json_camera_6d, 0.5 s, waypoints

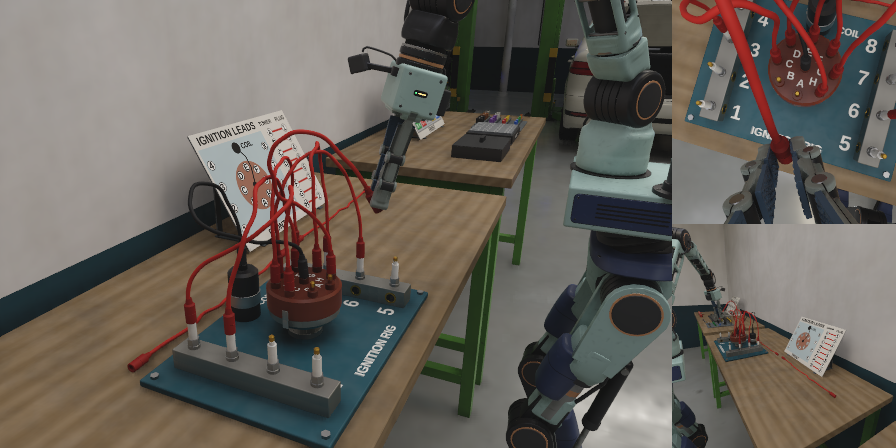R 65 -47 774, -26 91 33, -10 -36 93, 15. Base. Camera 1328, 0 -93 -36
{"arm": {"position": [0.065, -0.047, 0.774], "rotation": [-0.961, -0.209, -0.182, -0.097, -0.362, 0.927], "gripper": 0.015}, "base": [0.000, 0.000, 0.000]}

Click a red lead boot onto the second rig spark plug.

{"arm": {"position": [-0.060, 0.072, 0.697], "rotation": [-0.774, -0.623, -0.114, 0.145, -0.349, 0.926], "gripper": 0.000}, "base": [0.000, 0.000, 0.000]}
